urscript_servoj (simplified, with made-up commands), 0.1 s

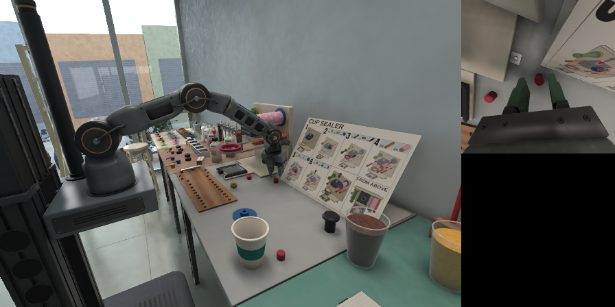R joints 6 67 59 12 42 -43, 695 -35 55, 23 12 -97, 48 -88 0, 35. Torso joints 510. Base. Camera 151 -766 452, 39 87 -32, 90 -43 -7
servoj([0.0977, 1.1620, 1.0378, 0.2176, 0.7327, -0.7464])
rq_move(159)
set_torso([0.510])
set_base([0.000, 0.000, 0.0000])

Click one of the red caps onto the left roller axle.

servoj([0.0980, 1.1673, 1.0350, 0.2187, 0.7302, -0.7472])
